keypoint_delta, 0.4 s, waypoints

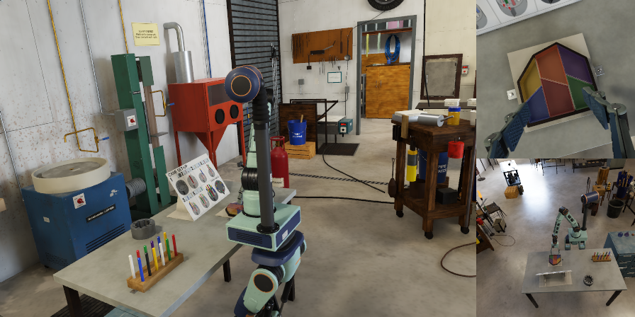R -24 749 1833, -24 95 21, 52 -6 85, 92. Base. Camera 850, -2 28 96, 100 8 0

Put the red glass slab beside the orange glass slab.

R480429464529523508548481531 B500500500
